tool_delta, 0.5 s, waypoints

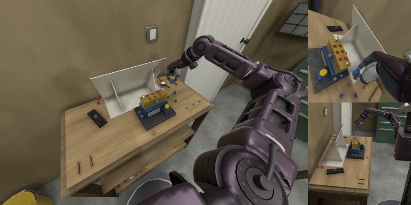R 92 310 448, 1 100 0, -88 0 47, 3, tips 13 28 105, 13 51 105, 5 37 56, -8 35 50, -18 34 45. Base. Head -32 47. Camera 541, 0 73 68, 100 0 0

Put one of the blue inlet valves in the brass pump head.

R559537524500501483497t501507498i501494498m500500500r500500500l500500500
